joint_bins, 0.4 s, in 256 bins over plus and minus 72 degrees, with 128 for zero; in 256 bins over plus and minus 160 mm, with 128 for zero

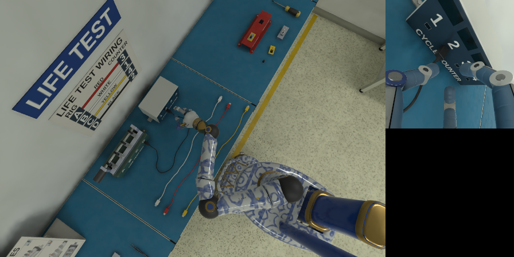R joints -46 91 -84 117 152 61 -18, 669 -125 75, 85 -18 -50, 6 -90 44, 35, tips 0 -25 146, 22 12 147, -22 13 147. Torso joints 530. Base. Camera 439 149 1139, 11 -21 -97, -89 -46 0

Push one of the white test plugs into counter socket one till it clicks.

117 120 134 134 113 87 153 62 128 128 128 128 128 128 128 128 128 131 128 128 128
